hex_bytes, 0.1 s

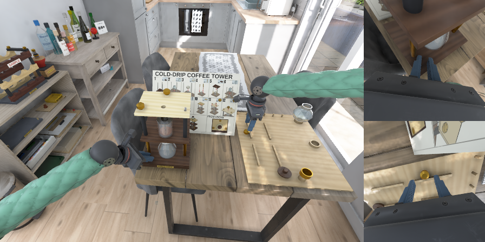R 324 583 641, 0 100 0, 7 0 100, 48. L -138 609 468, 54 70 47, 65 0 -76, 16. Base. Camera 652, 0 66 75, 100 0 0

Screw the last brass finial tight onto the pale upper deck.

8027FF8608008008008FB800800800800800800DAF800800800
